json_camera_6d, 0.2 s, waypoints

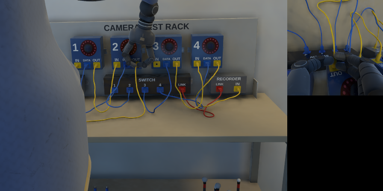R -36 -132 1483, -22 86 45, -97 -24 -1, 2, tips 0 -15 160, 15 7 161, -15 12 162. Camera 1294, -3 -95 -30
{"arm": {"position": [-0.036, -0.132, 1.483], "rotation": [-0.096, 0.443, -0.891, -0.971, -0.239, -0.014], "gripper": 0.002, "thumb": [0.000, -0.015, 0.160], "index": [0.015, 0.007, 0.161], "middle": [-0.015, 0.012, 0.162]}}

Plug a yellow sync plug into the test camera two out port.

{"arm": {"position": [-0.036, -0.135, 1.492], "rotation": [-0.095, 0.445, -0.890, -0.971, -0.239, -0.016], "gripper": 0.000, "thumb": [0.000, 0.006, 0.146], "index": [0.015, -0.009, 0.151], "middle": [-0.015, -0.006, 0.151]}}
